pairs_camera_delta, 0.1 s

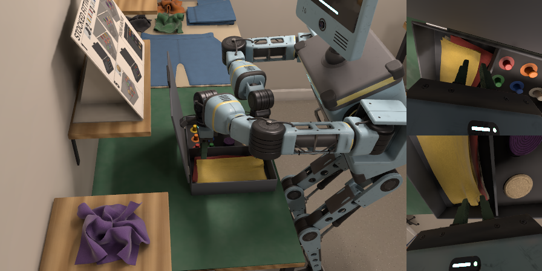R 194 60 1524, -2 87 49, -10 -49 87, 26. L 0 64 1511, -5 87 48, -11 -49 87, 26. Base. Camera 1126, 3 -74 -67

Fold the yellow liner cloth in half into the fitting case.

R: position x=+1 y=-20 z=-13 rotation rx=+2.9 ry=+0.1 rz=+0.0 | L: position x=+3 y=-16 z=-16 rotation rx=+2.8 ry=+0.0 rz=+0.1 | base forward=+0 left=+0 turn_left=+0.0
